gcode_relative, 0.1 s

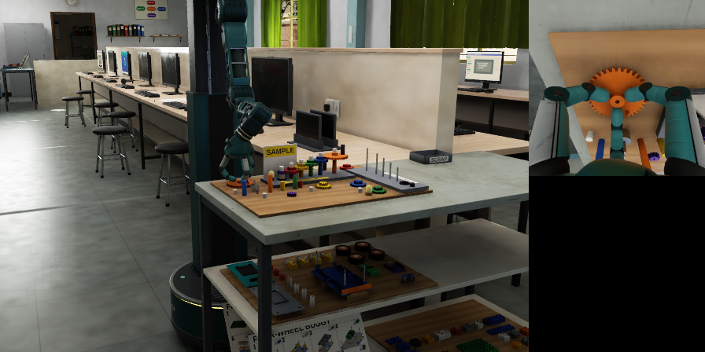R 424 -123 790, 0 0 -100, 53 85 0, 26, tips 0 -21 137, 19 11 137, -19 11 136. Base. Camera 2048 -802 1241, -88 42 -24, 43 90 0

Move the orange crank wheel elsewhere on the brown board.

G91 G1 X-0.5 Y-0.7 Z-1.0 A0.0 B0.0 C0.0 S18.5
M100 (thumb) 0.0 1.4 0.0
M100 (index) -1.4 -0.8 0.1
M100 (middle) 1.4 -0.8 0.0
